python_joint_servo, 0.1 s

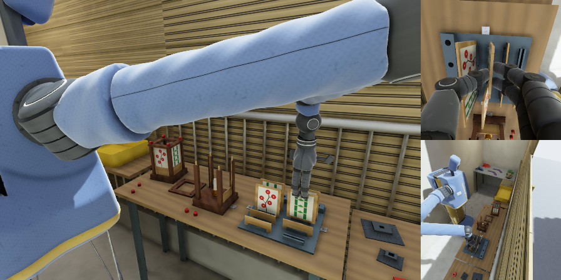R joints 119 61 -129 111 -70 6 -55, 690 -458 145, 5 1 -100, -98 -21 -5, 0, tips 0 -12 176, 15 11 178, -15 10 178. Torso joints 662. Base. Camera -55 -762 595, 67 68 -31, 70 -71 -4
arm.servo_j([2.073, 1.061, -2.252, 1.935, -1.224, 0.109, -0.967])
arm.gripper.move(0.000)
arm.move_thumb(0.000, -0.012, 0.176)
arm.move_index(0.015, 0.011, 0.178)
arm.move_middle(-0.015, 0.010, 0.178)
torso.move(0.662)
base.move(0.000, 0.000, 0.000)

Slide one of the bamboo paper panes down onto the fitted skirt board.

arm.servo_j([2.134, 1.084, -2.248, 1.991, -1.268, 0.135, -0.842])
arm.move_thumb(0.000, 0.002, 0.170)
arm.move_index(0.015, 0.000, 0.173)
arm.move_middle(-0.015, 0.000, 0.173)
